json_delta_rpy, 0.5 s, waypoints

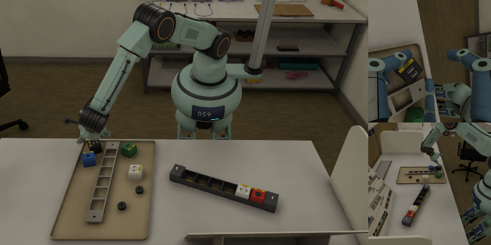R 246 -466 86, -62 -30 -73, -70 62 34, 66, tips 0 -41 147, 35 20 147, -36 21 147. Base. Camera 1164 -128 855, -79 2 -62, 1 100 2

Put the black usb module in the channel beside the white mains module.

{"arm": {"position": {"x": 4.3, "y": 2.1, "z": -19.1}, "rotation": {"roll": 0.1, "pitch": -0.6, "yaw": 0.1}, "grip": 0.47, "thumb": {"thumb_x": 0.0, "thumb_y": 0.1, "thumb_z": 0.0}, "index": {"index_x": -0.3, "index_y": -0.1, "index_z": -0.1}, "middle": {"middle_x": -0.4, "middle_y": 0.4, "middle_z": -0.1}}, "base": {"forward": -0.1, "left": -0.2, "turn_left": 0.0}}
